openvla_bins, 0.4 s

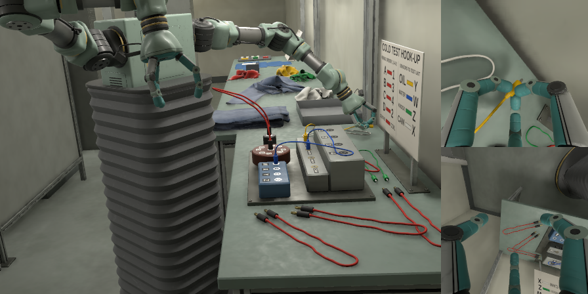R -110 -111 1049, 23 97 8, 43 -17 89, 100, tips 0 -58 147, 50 29 147, -50 29 146. L 596 -84 1856, 63 77 8, 73 -55 -39, 9, tips 0 9 129, 14 -5 132, -13 -5 132. Base. Camera 561, -8 -95 -29

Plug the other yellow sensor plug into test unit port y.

128 128 128 128 128 128 180 128 128 128 128 128 128 128 128 128 128 128 128 128 128 128 0 128 127 127 127 129 127 129 128 127 128 128 128
